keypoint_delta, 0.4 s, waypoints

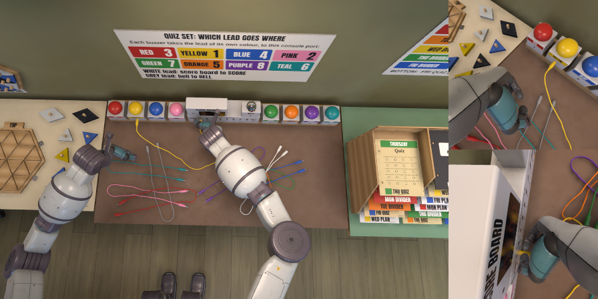R -104 1183 383, -66 54 52, 61 79 -5, 1, tips 23 42 133, 28 71 137, 9 55 79. L -389 1155 229, 63 78 -2, 71 -58 -41, 9, tips 24 -37 133, 26 -79 136, 8 -54 93. Base. Camera 1236, 1 98 22, 100 -1 0

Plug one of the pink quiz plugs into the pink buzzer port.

R506473467494493499508510499t501494500i499509499m500499511 L500500499500500501500500501t500499500i500500500m500500500 B500500500
